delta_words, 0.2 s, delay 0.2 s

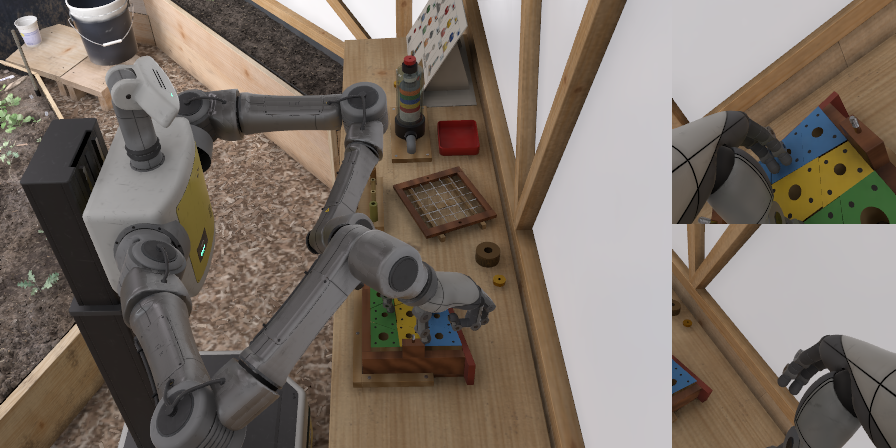R 114 926 731, 0 100 0, 95 0 32, 66, tips 12 10 134, 25 92 135, 7 92 135, -11 43 71. L 71 1170 976, 1 100 0, -100 1 0, 59, tips 12 -12 134, 26 -88 136, 7 -88 136, -11 -45 65. Base. Camera 1268, -5 69 73, 100 7 0

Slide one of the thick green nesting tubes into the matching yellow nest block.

R right 0 tipaway 0 open 1t500500500m500500500r500500500 L up 23 close 1t500499501i500499500m500499500r500501506 B500500500
